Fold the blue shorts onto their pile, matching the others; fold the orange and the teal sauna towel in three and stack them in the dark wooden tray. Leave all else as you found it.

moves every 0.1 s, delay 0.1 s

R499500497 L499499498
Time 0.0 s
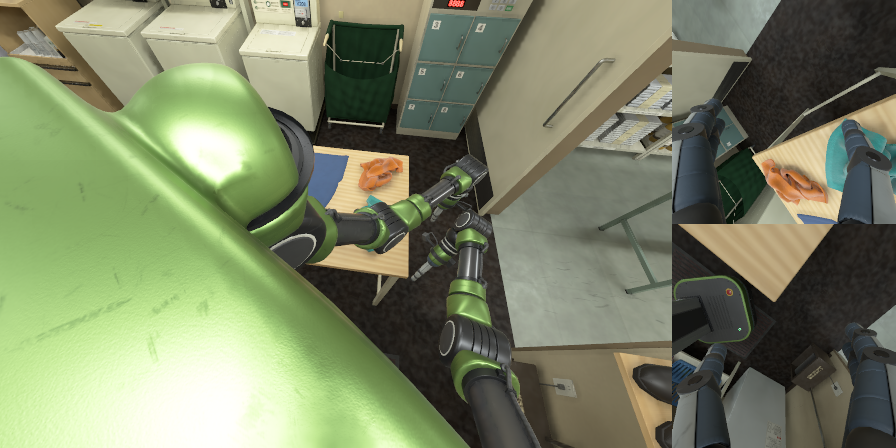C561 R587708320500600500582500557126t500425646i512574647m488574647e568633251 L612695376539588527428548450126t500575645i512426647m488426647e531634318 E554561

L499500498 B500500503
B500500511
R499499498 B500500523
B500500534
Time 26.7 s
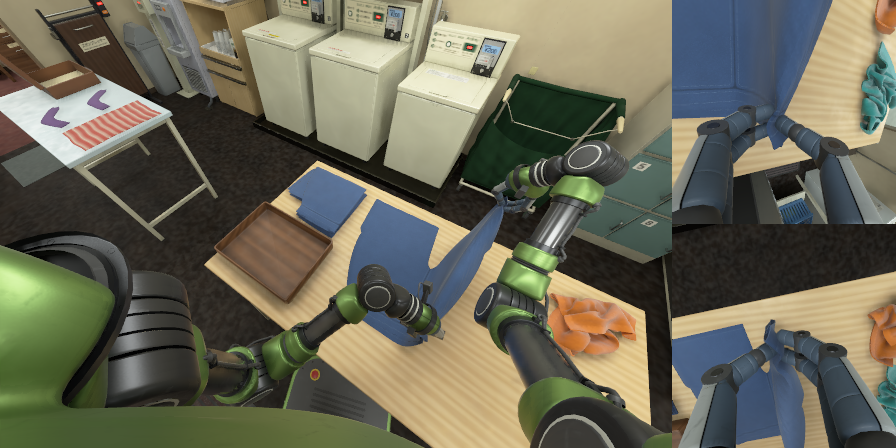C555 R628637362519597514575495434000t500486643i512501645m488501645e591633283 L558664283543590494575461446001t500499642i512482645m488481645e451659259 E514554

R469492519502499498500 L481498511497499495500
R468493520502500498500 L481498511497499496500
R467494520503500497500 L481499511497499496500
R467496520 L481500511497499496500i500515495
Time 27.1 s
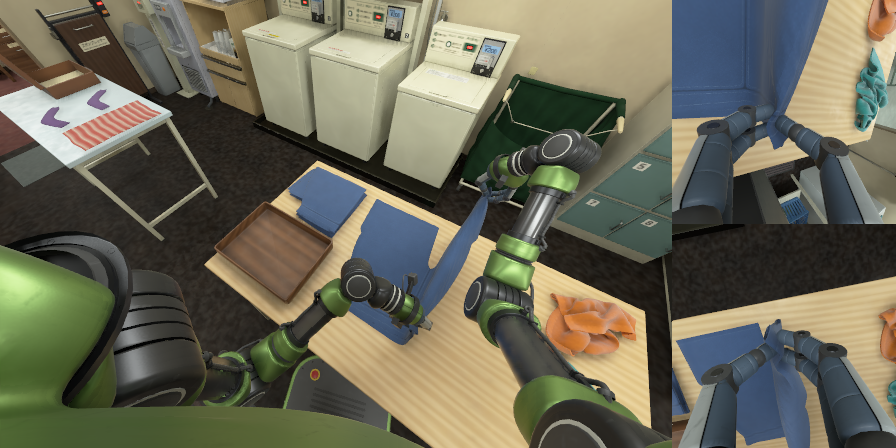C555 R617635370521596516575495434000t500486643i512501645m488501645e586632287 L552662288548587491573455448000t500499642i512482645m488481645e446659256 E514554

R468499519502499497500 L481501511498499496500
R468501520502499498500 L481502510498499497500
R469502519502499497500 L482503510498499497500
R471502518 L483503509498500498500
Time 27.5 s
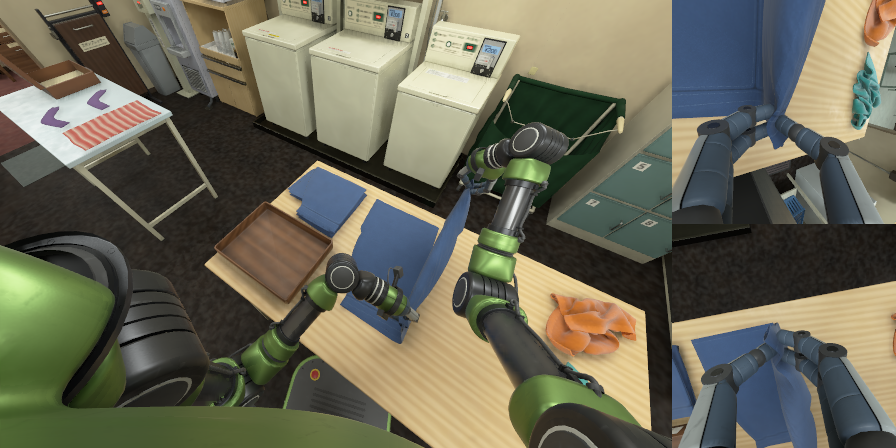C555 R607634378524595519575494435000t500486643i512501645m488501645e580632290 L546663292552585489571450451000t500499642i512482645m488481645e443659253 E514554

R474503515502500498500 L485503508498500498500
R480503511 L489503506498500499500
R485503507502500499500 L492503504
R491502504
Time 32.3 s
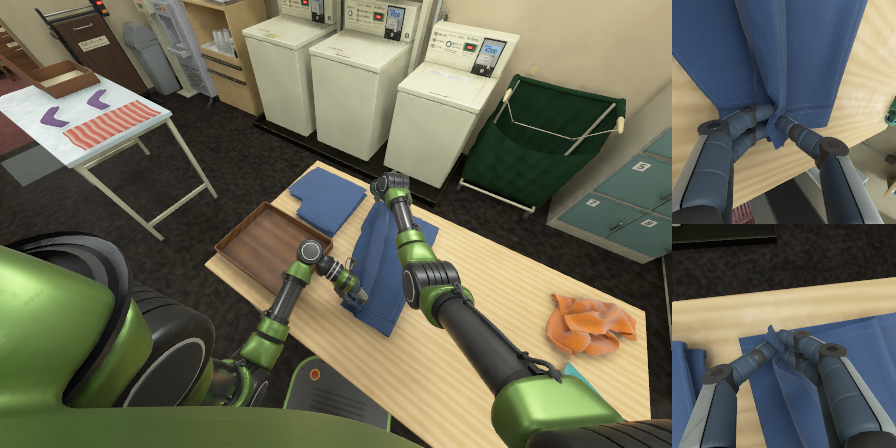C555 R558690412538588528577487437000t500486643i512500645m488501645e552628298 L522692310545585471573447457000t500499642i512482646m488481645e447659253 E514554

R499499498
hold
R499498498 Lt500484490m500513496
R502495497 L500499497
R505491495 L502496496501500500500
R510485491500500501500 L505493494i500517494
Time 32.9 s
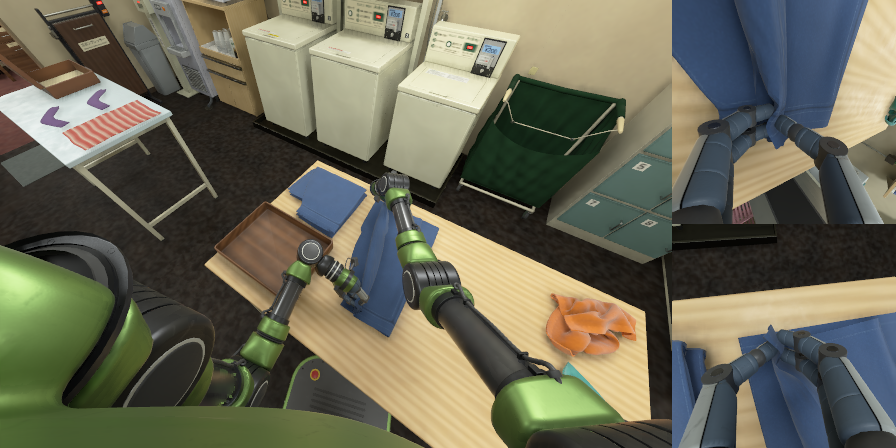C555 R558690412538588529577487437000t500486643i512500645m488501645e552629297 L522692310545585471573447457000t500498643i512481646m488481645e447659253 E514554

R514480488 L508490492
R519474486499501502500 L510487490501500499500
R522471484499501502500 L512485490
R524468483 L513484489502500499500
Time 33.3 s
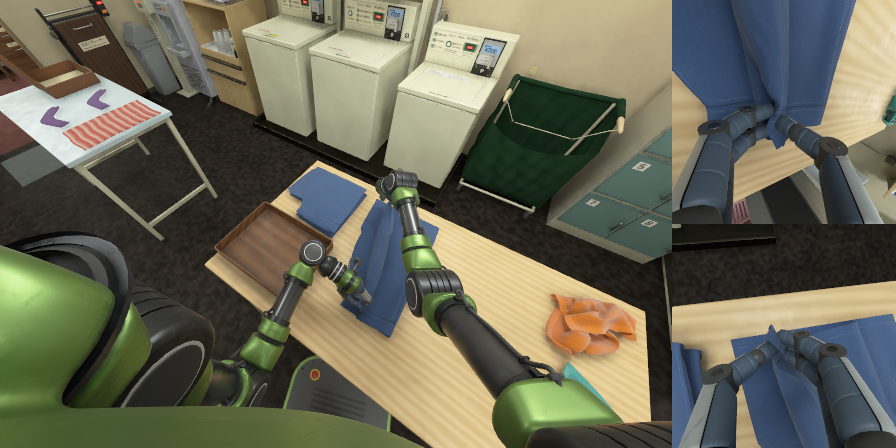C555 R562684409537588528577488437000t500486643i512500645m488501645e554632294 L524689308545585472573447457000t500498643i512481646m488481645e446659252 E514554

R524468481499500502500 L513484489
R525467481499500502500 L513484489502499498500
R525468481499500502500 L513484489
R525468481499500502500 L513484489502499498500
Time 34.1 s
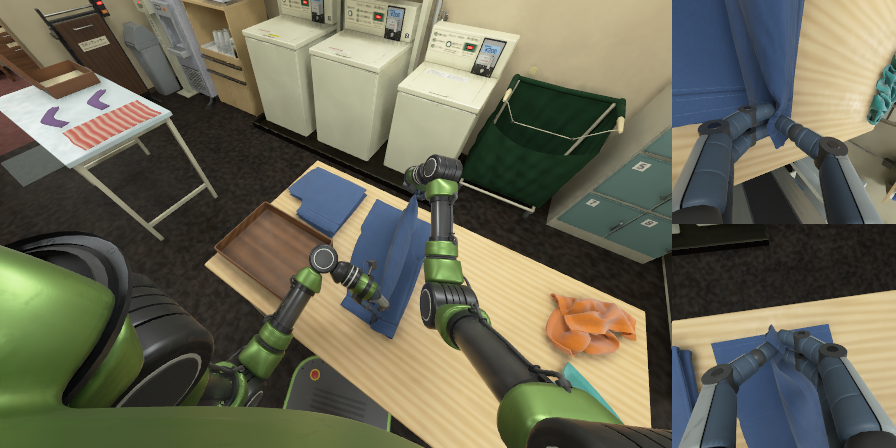C555 R580662397533591527577491437000t500486643i512501645m488501645e563637288 L534677301548585477572447455000t500498643i512482646m488481645e444659251 E514554

R526471481 L513486488503499498500
R526471481499500502500 L514487488502499498500
R527472480 L514487488502499498500
R527473480499500502500 L514487488502499498500
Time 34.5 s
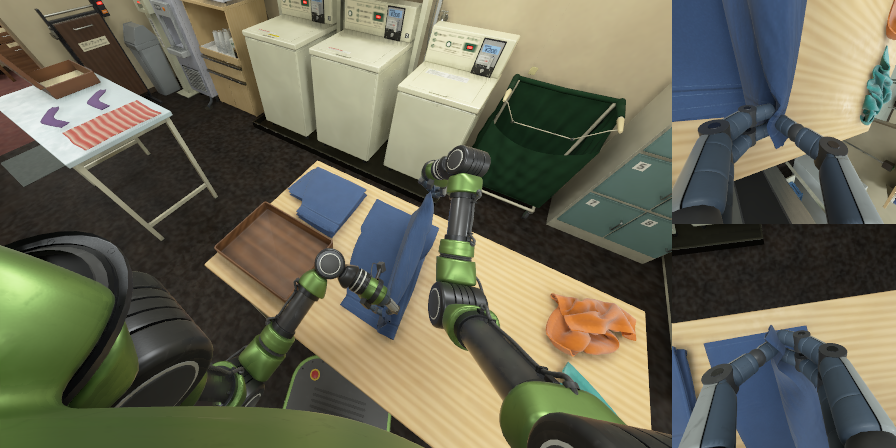C555 R589652390531592525577492437000t500486643i512501645m488501645e567637288 L539672297550584480571447454000t500498643i512482646m488481645e443658252 E514554

R527473480 L514487488503500498500
R527473480498501502500 L514488488503500498500
R527473480 L514488488503499498500
R528474480498500502500 L514489487502499498500
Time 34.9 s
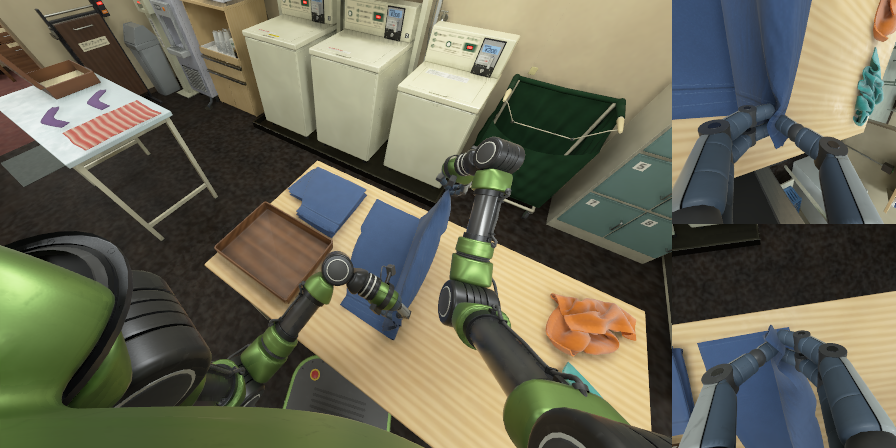C555 R599642383529593525577493437000t500486643i512501645m488501645e573636288 L545668293551584483571447453000t500498643i512482646m488481645e443659253 E514554

R527475480499500502500 L515489487502499498500
R525478481499500502500 L514490488502499498500
R522480483 L512491490502500498500
R517485487499500501500 L508493492502500498500
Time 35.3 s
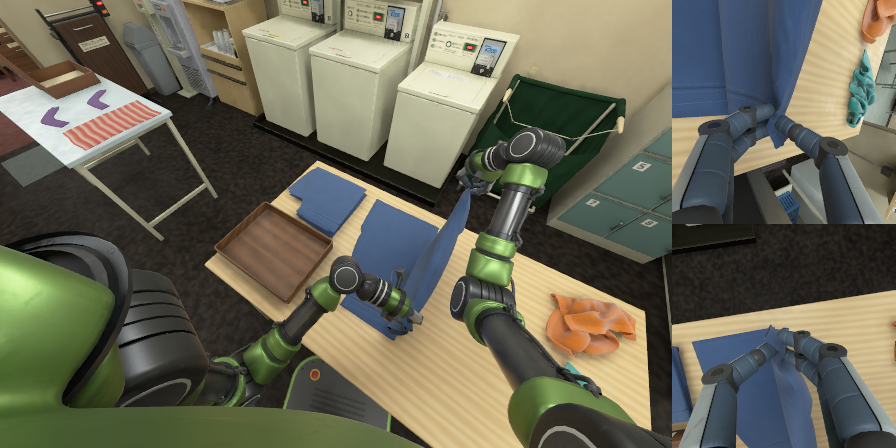C555 R609634376526594523577494437000t500486643i512501645m488501645e579633288 L550664289553584486570447452000t500498643i512482646m488481645e444659254 E514554

R512488490 L505496494
R506493494 L502498496
R502496497
hold
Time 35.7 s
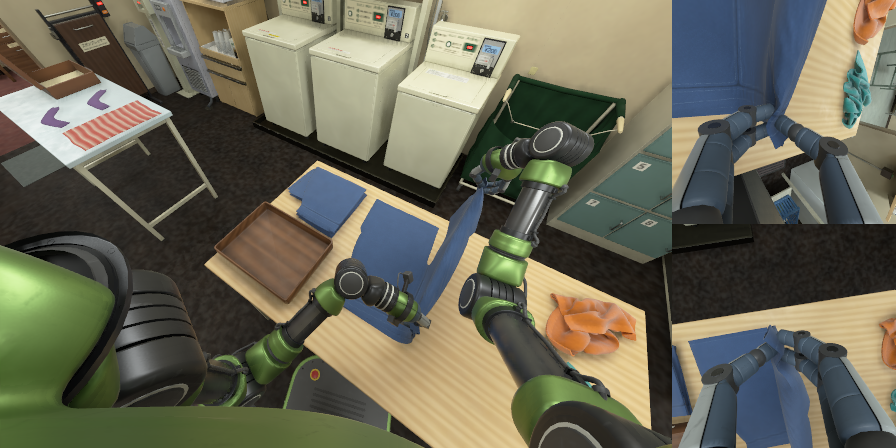C555 R614629372525594522577494437000t500486643i512501645m488501645e583632289 L553662287554583487570447452000t500498643i512482646m488481645e444659255 E514554

hold
hold
hold
hold
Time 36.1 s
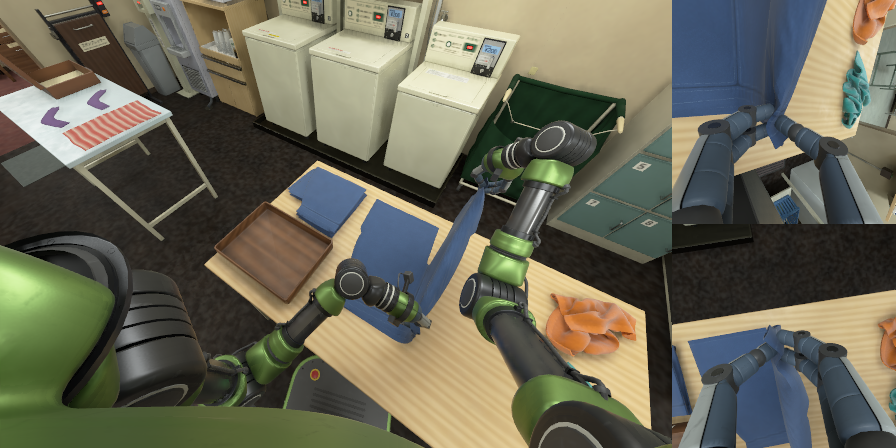C555 R614629372525594522577494437000t500486643i512501645m488501645e583631289 L553661287554583487570447452000t500498643i512482646m488481645e444659255 E514554

hold
hold
hold
hold
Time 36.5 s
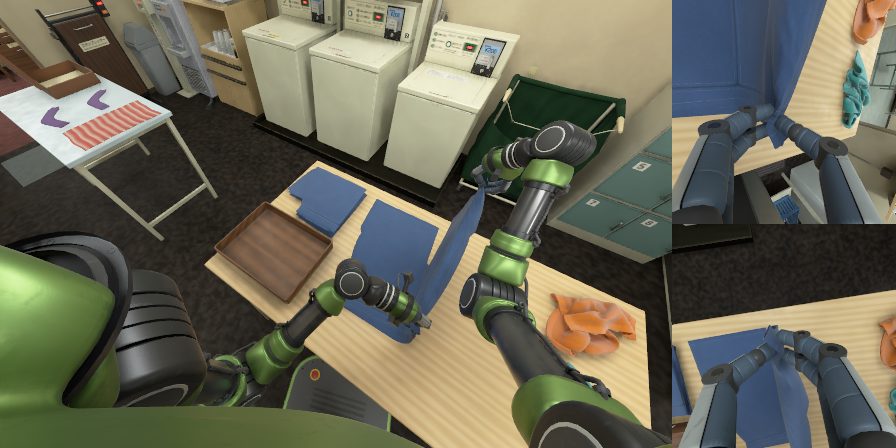C555 R614629372525594522577494437000t500486643i512501645m488501645e583631289 L553661287554583487569447452000t500498643i512482646m488481645e444659255 E514554

hold
hold
hold
hold
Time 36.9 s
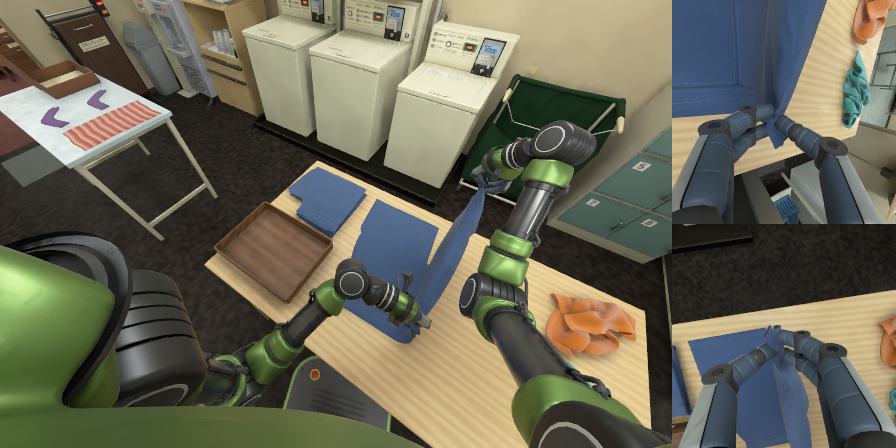C555 R614629372525594522577494437000t500486643i512500645m488501645e583631289 L553661287554583487570447452000t500498643i512482646m488481645e444659255 E514554

hold
hold
hold
hold
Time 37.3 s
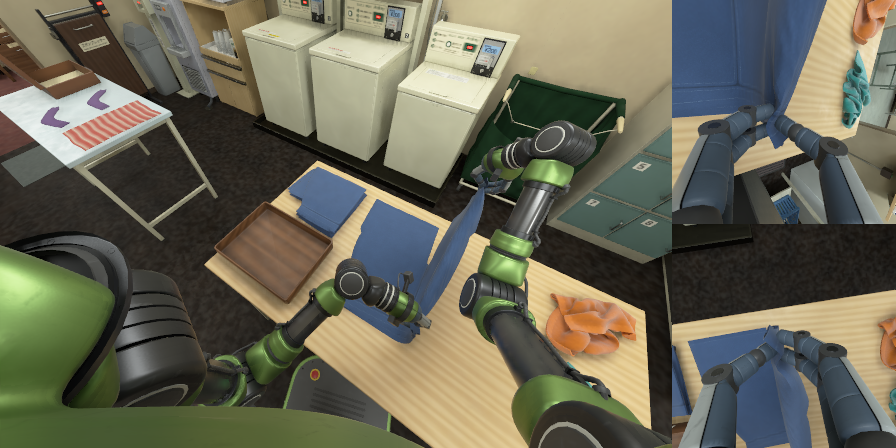C555 R614629372525594522577494437000t500486643i512500645m488501645e583631289 L553661287554583487570447452000t500498643i512482646m488481645e444659255 E514554

hold
hold
hold
hold
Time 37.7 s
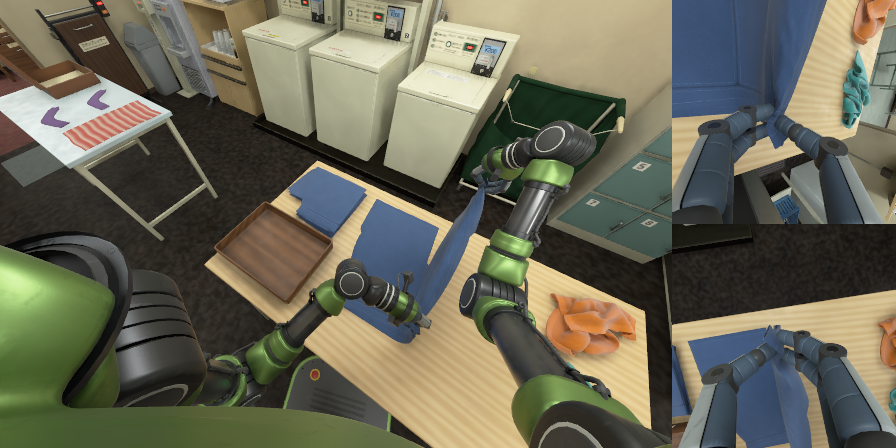C555 R614629372525594522577494437000t500486643i512500645m488501645e583631289 L553661287554583487570447452000t500498643i512482646m488481645e444659255 E514554

hold
hold
hold
hold
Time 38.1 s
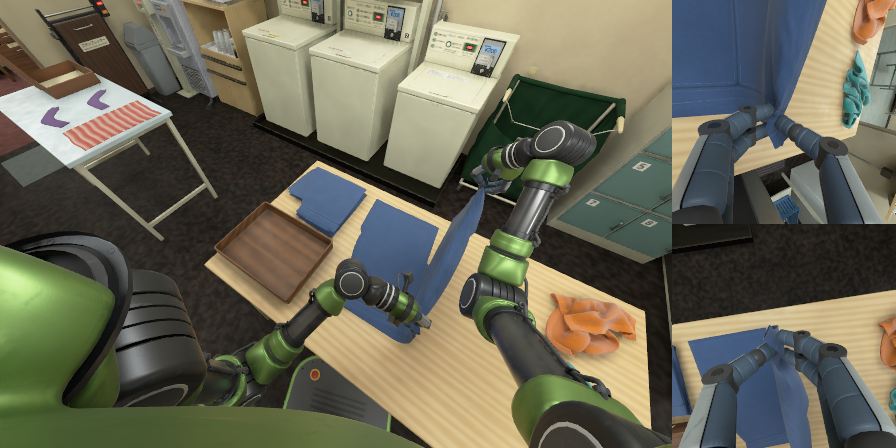C555 R614629372525594522577494437000t500486643i512500645m488501645e583631289 L553661287554583487570447452000t500498643i512482646m488481645e444659255 E514554

hold
hold
hold
hold
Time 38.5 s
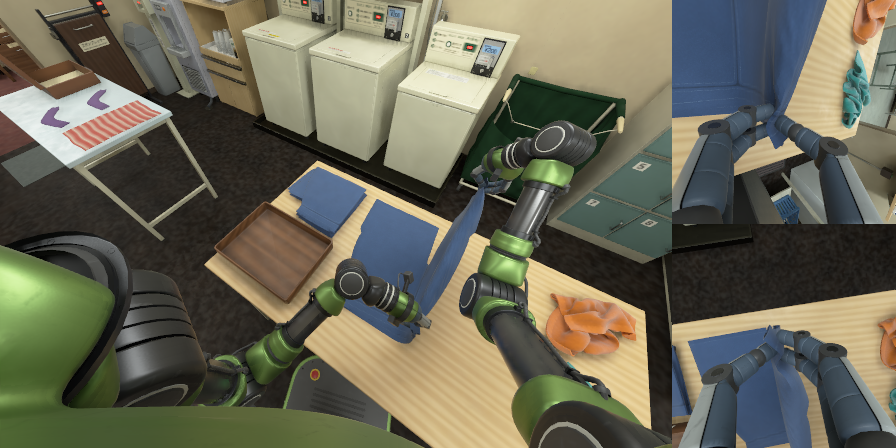C555 R614629372525594522577494437000t500486643i512501645m488501645e583631289 L553661287554583487570447452000t500498643i512482646m488481645e444659255 E514554

hold
hold
hold
hold
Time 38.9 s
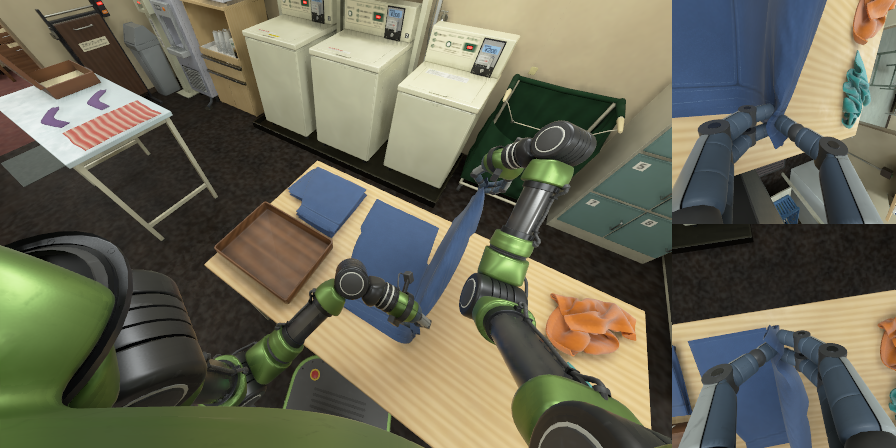C555 R614629372525594522577494437000t500486643i512500645m488501645e583631289 L553661287554583487570447452000t500498643i512482646m488481645e444659255 E514554

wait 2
R495501502 L496501501
R491504504 L492502504
R485507508 L486503507499501501500
R480510511501500499500 L482504510
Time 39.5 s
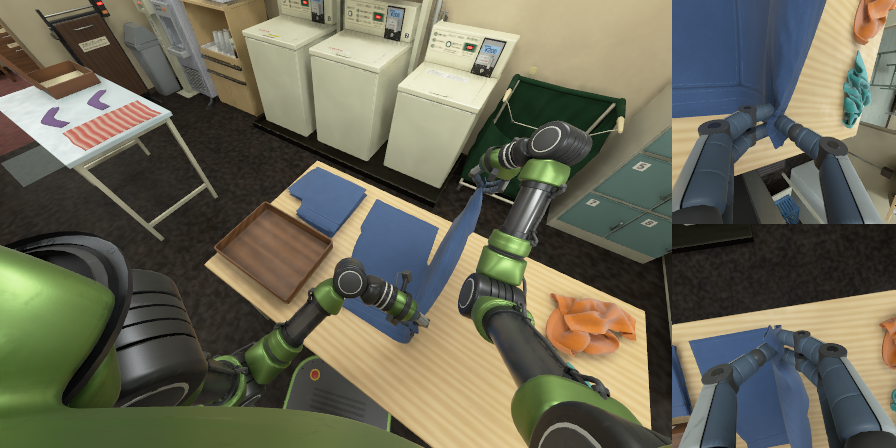C555 R613630373525594522577494437000t500486643i512501645m488501645e583631289 L552662288554583487569447451000t500498643i512482646m488481645e444659255 E514554

R476514514 L480505511498501501500
R474518515502500498500 L480506512498501501500
R473522515 L482508511498501502500
R473524515502500498500 L483510510498501502500
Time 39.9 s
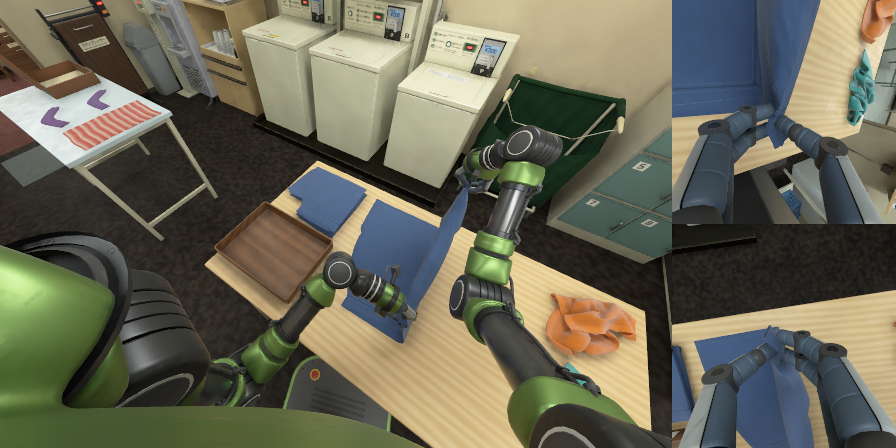C555 R605635379527593523577494437000t500486643i512501645m488501645e578633289 L546663292553583484570447452000t500498643i512482646m488481645e444659253 E514554

R474526514 L485512509498501502500
R475527514501500498500 L486513509498500501500
R476528513501500498500 L487515508498500501500
R476529514502500498500 L487516508498500501500
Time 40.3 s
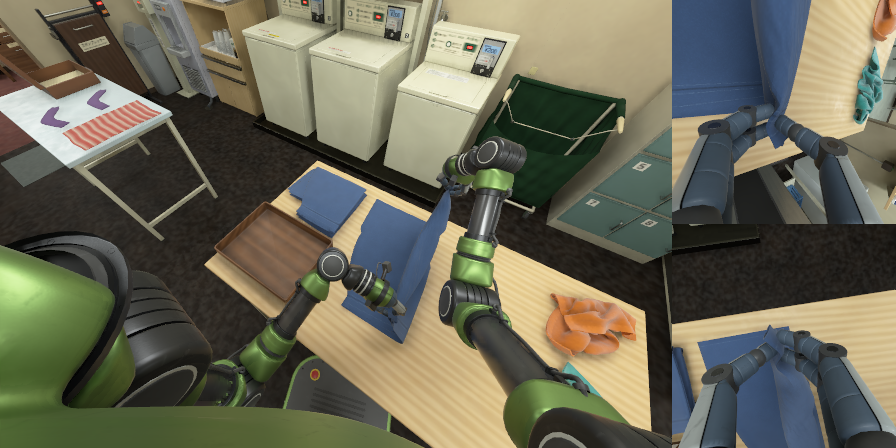C555 R597645384529593524577493436000t500486643i512501645m488501645e572636288 L541668296551584482570447453000t500498643i512482646m488481645e444659252 E514554

R476529513502500498500 L488516507498501502500
R477530513502500498500 L488516507498501502500
R476529513502499498500 L488516507498501502500
R476529513 L487516507498500501500
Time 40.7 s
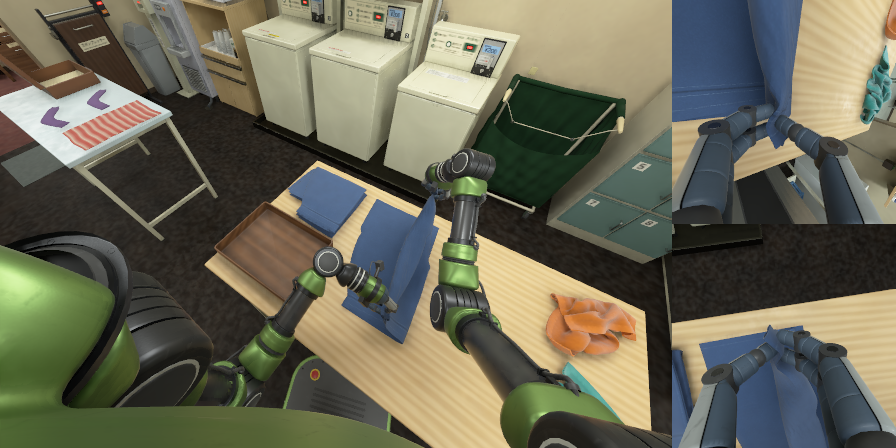C555 R589655389531592526577492436000t500486643i512501645m488501645e568638286 L537673299549584479571447454000t500498643i512482646m488481645e444659252 E514554

R475529513501499498500 L487516507498500501500
R476528513501500498500 L486516507498500501500
R476528514502500498500 L487515508498501502500
R476527514502500498500 L487515508498501502500
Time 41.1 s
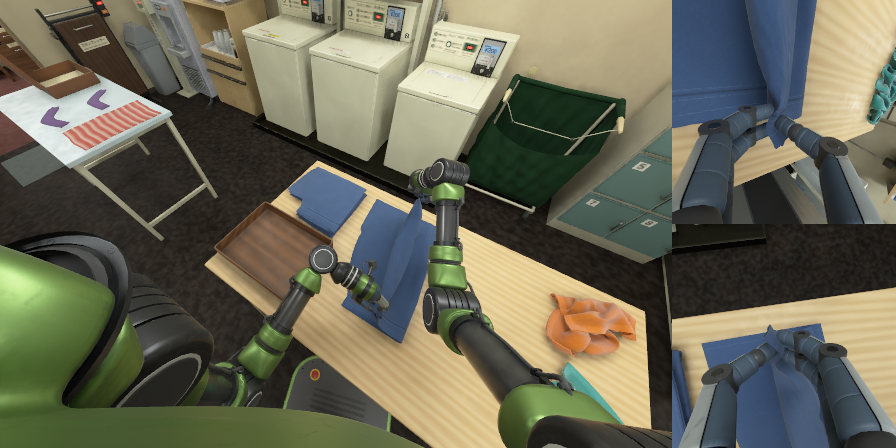C555 R581665395533591527577491437000t500486643i512501645m488501645e564639286 L533679301548585477572447455000t500498643i512482646m488481645e444659251 E514554

R476528514 L487515508498501501500
R475527513501499498500 L487516508498500501500
R475527513502499498500 L487516508498500501500
R475527514502499498500 L487516508498500502500
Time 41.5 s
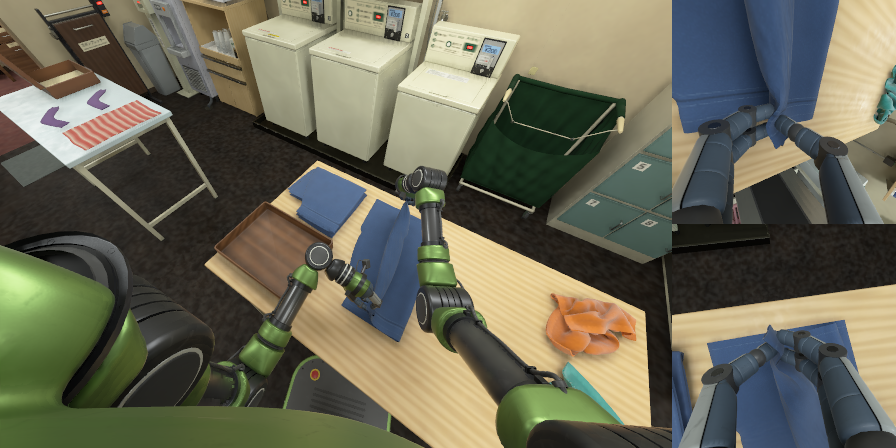C555 R574675400535589528577490437000t500486643i512501645m488501645e560638287 L529684304547585474572447456000t500498643i512482646m488481645e445659252 E514554

R475527514502500498500 L486516508498501502500
R475526514501500498500 L486515508498501502500
R475526514501500498500 L485514509
R474525514502499498500 L484514509498500501500
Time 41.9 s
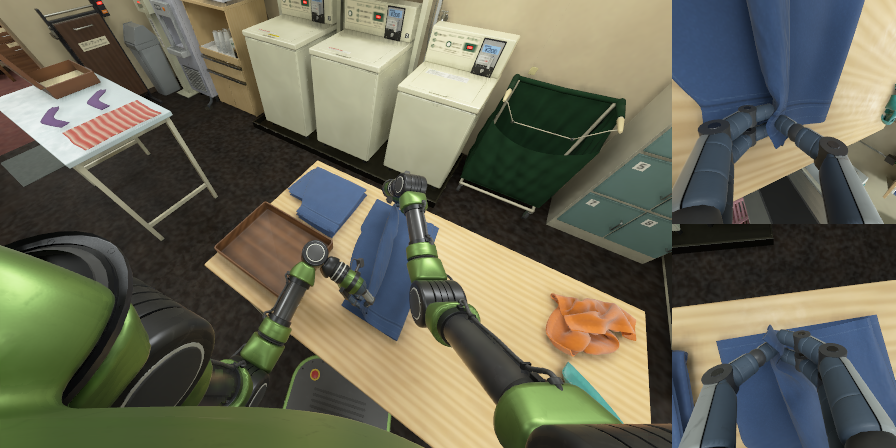C555 R565685406537588529577489437000t500486643i512501645m488501645e556636290 L525689308545585471573447457000t500498643i512482646m488481645e446659253 E514554

R476522513 L484512509
R478518511502499499500 L485510508499500501500
R483514508502500499500 L487507506
R487510505 L490506505
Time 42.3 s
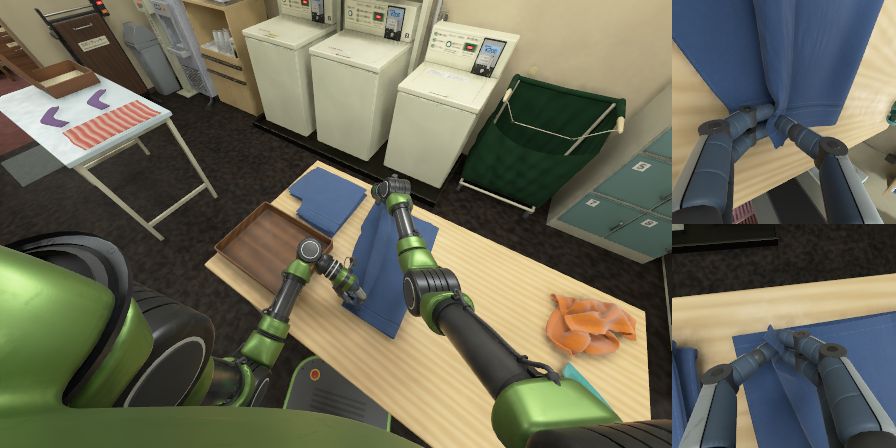C555 R558693411538587531577489437000t500486643i512500645m488501645e552631295 L520693311544585470573447458000t500498643i512482646m488481645e447659254 E514554

R492505502
R496501500
hold
hold
